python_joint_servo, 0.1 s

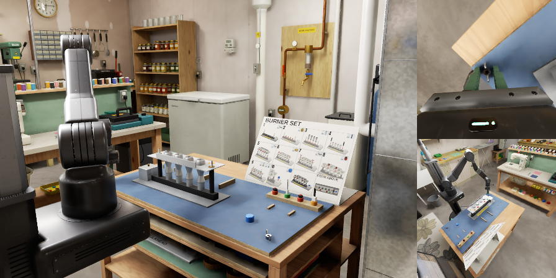R joints -62 61 80 0 39 7, 371 448 27, 0 0 -100, 82 -57 0, 28. Torso joints 479. Base. Camera -365 -853 524, 71 67 -22, 68 -73 -2
arm.servo_j([-1.084, 1.063, 1.397, -0.005, 0.682, 0.119])
arm.gripper.move(0.028)
torso.move(0.479)
base.move(0.000, 0.000, 0.000)

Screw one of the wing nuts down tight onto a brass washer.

arm.servo_j([-1.084, 1.062, 1.396, -0.005, 0.684, 0.118])
arm.gripper.move(0.010)
